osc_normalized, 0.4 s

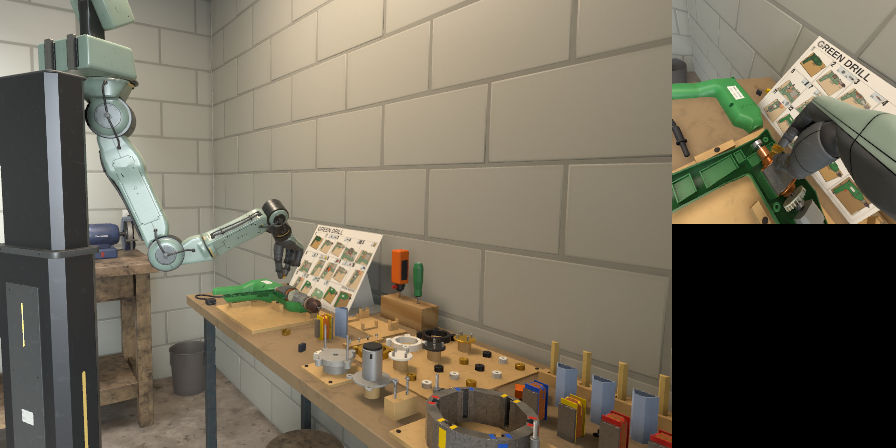R 528 -281 117, 4 17 -99, 100 -2 4, 3, tips 20 41 148, 21 72 150, 8 54 76, -14 51 67. Base. Camera -816 -1155 431, 89 44 -9, 45 -89 1

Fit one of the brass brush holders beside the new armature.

[0.074, 0.011, -0.004, 0.004, 0.007, 0.464, 0.99, 0.000, 0.000, 0.000, 0.000, 0.000, 0.000, 0.000, 0.000, 0.000, 0.000, 0.000, 0.000, 0.000, 0.000, 0.000]
